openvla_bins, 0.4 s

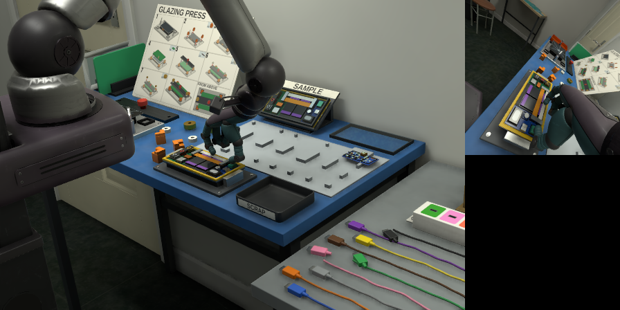R -20 7 1373, 2 90 44, -67 -31 67, 31, tips 16 16 112, 15 80 115, 6 43 74, -10 40 66, -21 39 59. Base. Camera 617, -8 -90 -42

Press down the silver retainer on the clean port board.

167 115 139 130 168 146 172 128 116 133 128 134 131 128 128 128 128 128 128 128 128 128 128 128 128
